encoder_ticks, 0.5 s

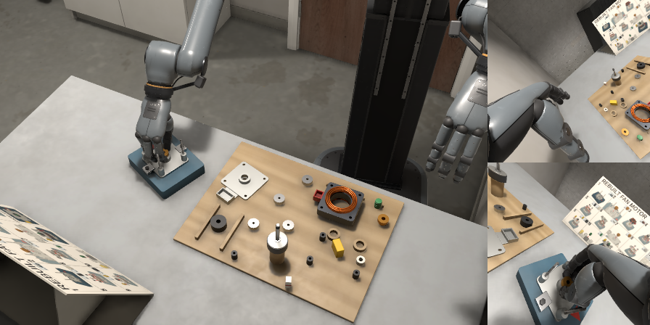R joints -24 52 3 101 46 -38 11, 425 -528 61, 2 3 -100, 99 -14 2, 15, tips 16 29 123, 25 62 124, 6 60 124, -14 42 56. L joints 25 13 -26 124 14 -102 22, 521 61 316, 0 0 -100, -93 36 0, 96, tips 17 13 122, 29 -106 123, 6 -107 125, -18 -107 121. Torso joints 776. Base. Camera 1204 -129 1038, -62 -16 -77, -22 98 -3
1770,2635,2080,3192,2572,1621,2170,15,16,29,123,25,62,124,6,60,124,-14,42,56,2330,2197,1747,3461,2213,891,2299,96,17,13,122,29,-106,123,6,-107,125,-18,-107,121,776,0,0,2048

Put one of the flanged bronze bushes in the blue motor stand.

1762,2631,2082,3200,2566,1622,2174,0,17,41,120,24,54,122,6,58,124,-13,42,56,2330,2197,1747,3461,2213,891,2299,96,17,13,122,29,-106,123,6,-107,125,-18,-107,121,776,0,0,2048
